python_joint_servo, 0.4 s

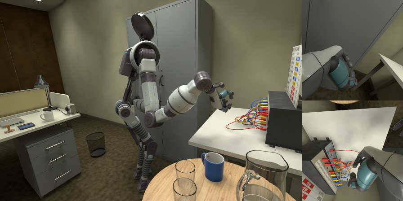R joints 15 19 66 121 59 -102 149, 422 -680 998, 99 2 -11, -11 11 -99, 9, tips 24 37 134, 26 79 136, 9 54 93. L joints 19 21 -80 117 -64 -87 154, 345 -118 756, 68 -54 -49, -61 -79 1, 5, tips 24 -40 133, 26 -77 135, 8 -54 93. Torso joints 493. Base. Camera -305 -1346 1251, 30 92 -24, 94 -33 -7
right.servo_j([0.255, 0.325, 1.149, 2.113, 1.031, -1.774, 2.602])
right.gripper.move(0.009)
right.move_thumb(0.024, 0.037, 0.134)
right.move_index(0.026, 0.079, 0.136)
right.move_middle(0.009, 0.054, 0.093)
left.servo_j([0.337, 0.373, -1.401, 2.040, -1.124, -1.513, 2.689])
left.gripper.move(0.005)
left.move_thumb(0.024, -0.040, 0.133)
left.move_index(0.026, -0.077, 0.135)
left.move_middle(0.008, -0.054, 0.093)
torso.move(0.493)
base.move(0.000, 0.000, 0.000)

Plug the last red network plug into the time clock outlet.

finish()
